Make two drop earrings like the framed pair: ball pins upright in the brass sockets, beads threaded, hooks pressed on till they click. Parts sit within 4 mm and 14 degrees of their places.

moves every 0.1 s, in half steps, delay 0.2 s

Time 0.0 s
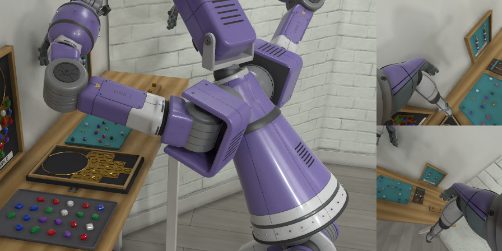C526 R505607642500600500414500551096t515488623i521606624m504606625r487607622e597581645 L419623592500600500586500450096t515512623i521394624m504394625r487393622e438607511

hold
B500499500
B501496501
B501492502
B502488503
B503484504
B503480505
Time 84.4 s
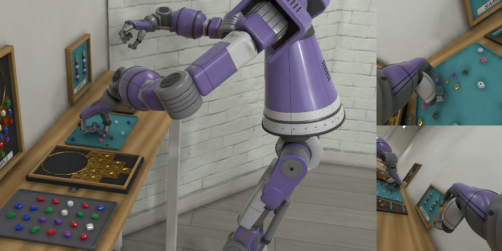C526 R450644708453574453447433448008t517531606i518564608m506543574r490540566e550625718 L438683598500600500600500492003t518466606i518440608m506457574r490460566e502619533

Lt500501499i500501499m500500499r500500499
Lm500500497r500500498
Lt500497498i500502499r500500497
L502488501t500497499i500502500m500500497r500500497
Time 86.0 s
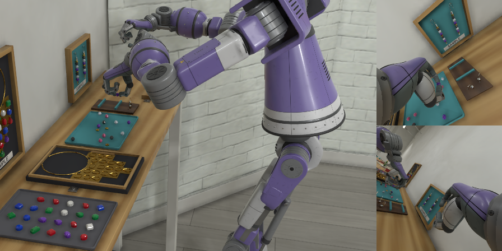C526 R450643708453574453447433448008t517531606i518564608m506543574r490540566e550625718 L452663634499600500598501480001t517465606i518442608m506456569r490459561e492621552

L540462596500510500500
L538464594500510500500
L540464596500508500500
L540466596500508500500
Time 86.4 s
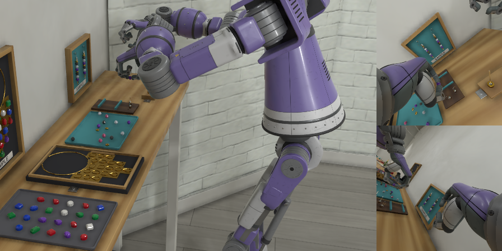C526 R450644708453574453447433448008t517531606i518564608m506543574r490540566e550625718 L462655657499600500596501473001t517465606i518442608m506456569r490459561e488621575

L540472596500508500500e501482592
L540482599500506500500e510482594
L539494597500504500500e518486593
L537500593e525490586
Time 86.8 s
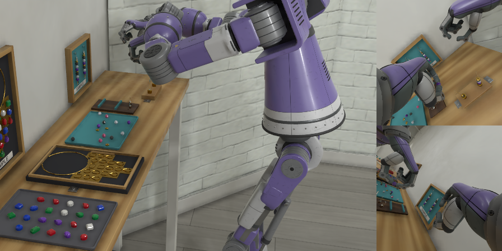C526 R450644708453574453447433448008t517531606i518564608m506543574r490540566e550625718 L469649675500600500595500468001t517465606i518442608m506456569r490459561e488619591

L533504579502502501500e526492571
L522512555502502501500
L511524527
L504524508
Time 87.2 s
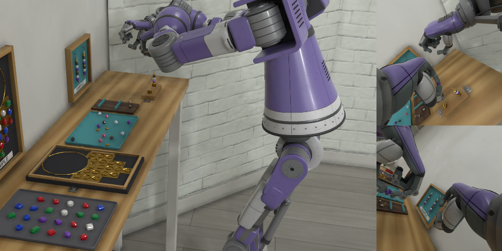C526 R450644708453574453447433448008t517531606i518564608m506543574r490540566e550626718 L477649693499600500594500467001t517465606i518442608m506456569r490459561e492617609

hold
L500502500
hold
hold
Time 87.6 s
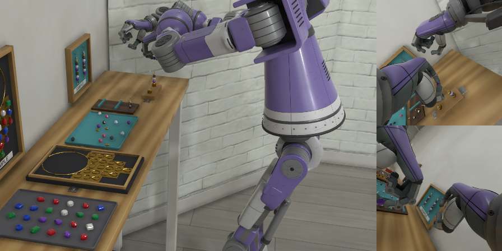C526 R450644708453574453447433448008t517531606i518564608m506543574r490540566e550625718 L477653695499600500594501466001t517465606i518442608m506456569r490459561e495618612

hold
L501504498
L501508498
L501514498
L500516500
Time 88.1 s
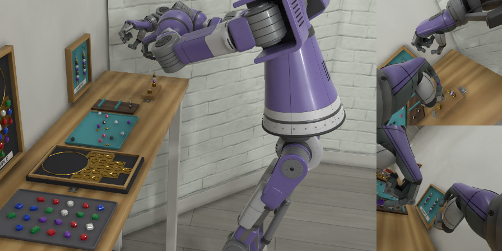C526 R450644708453574453447433448008t517531606i518564608m506543574r490540566e550625718 L478654695499600500594501466001t517465606i518442608m506456569r490459561e495618611

L500526500
L500534500
L500544500
L500546500
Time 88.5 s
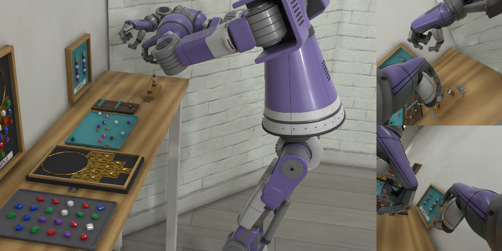C526 R450644708453574453447433448008t517531606i518564608m506543574r490540566e550625718 L478659695499600500594501466001t517465606i518442608m506456569r490459561e496621611

L500532500
hold
hold
hold
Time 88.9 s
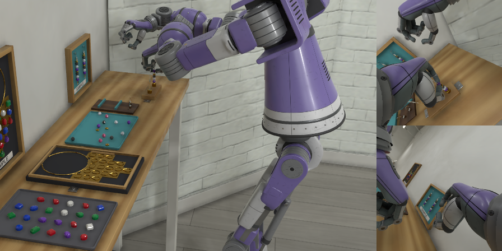C526 R450644708453574453447433448008t517531606i518564608m506543574r490540566e550625718 L478665695499600500594501466001t517465606i518442608m506456569r490459561e497624610

Lt501499500
Li500501500
Lt500501500i500499500
Li500498500
Lt500502501i500498500
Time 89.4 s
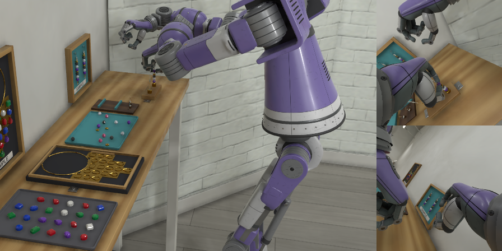C526 R450644708453574453447433448008t517531606i518564608m506543574r490540566e550625718 L478665695499600500594501466002t518466606i518442608m506456569r490459561e497624610

Lt500503500i500497500
Li500496500m500500501r500500501
Lm500500503r500501503
L500496500i499498500m500500504r500501504
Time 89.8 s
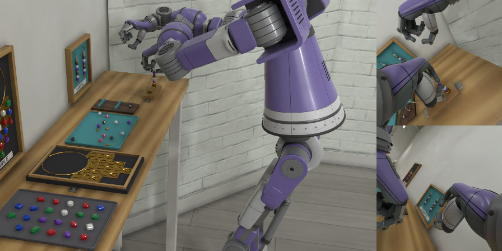C526 R450644708453574453447433448008t517531606i518564608m506543574r490540566e550625718 L478665695499600500594501466005t518468607i518440608m506456569r490459561e497624610

L500474500m500500504
L500446497r500500502e486474501
L496430486e478466492
L489430470
